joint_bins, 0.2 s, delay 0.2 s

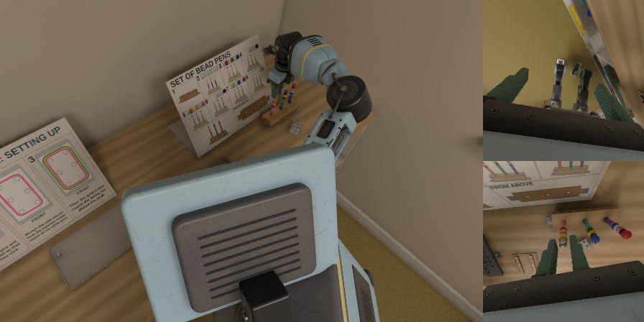R joints 79 136 -79 78 -55 77 156, 62 -778 941, 1 0 -100, -58 -81 0, 21. L joints 152 38 -78 124 126 -100 92, 340 135 1044, 0 0 -100, 0 -100 0, 110. Torso joints 308. Base. Camera 216 66 1741, -4 -55 -83, -100 -5 8

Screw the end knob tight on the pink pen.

142 126 132 127 115 138 54 49 128 128 128 128 128 128 128 255 128 128 128 128
